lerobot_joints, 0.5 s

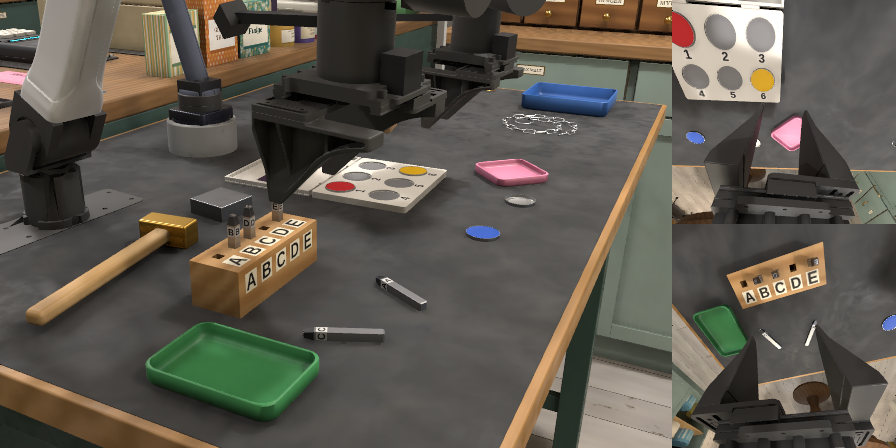R joints 0 27 72 83 88 -2, 398 -296 965, -5 3 -100, -3 100 3, 75. L joints 34 26 83 74 90 33, 330 91 929, -3 2 -100, 1 100 2, 49. Camera 735 -760 1154, -51 77 -38, 83 55 1
{"right_j1.pos": 0.1, "right_j2.pos": 27.5, "right_j3.pos": 72.3, "right_j4.pos": 82.9, "right_j5.pos": 88.3, "right_j6.pos": -1.7, "right_grip.pos": 100, "left_j1.pos": 33.7, "left_j2.pos": 25.8, "left_j3.pos": 82.7, "left_j4.pos": 73.6, "left_j5.pos": 89.9, "left_j6.pos": 33.0, "left_grip.pos": 65}

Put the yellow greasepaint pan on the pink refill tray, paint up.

{"right_j1.pos": 0.1, "right_j2.pos": 27.5, "right_j3.pos": 72.3, "right_j4.pos": 82.9, "right_j5.pos": 88.3, "right_j6.pos": -1.7, "right_grip.pos": 100, "left_j1.pos": 37.6, "left_j2.pos": 28.5, "left_j3.pos": 84.6, "left_j4.pos": 68.8, "left_j5.pos": 90.1, "left_j6.pos": 37.0, "left_grip.pos": 65}
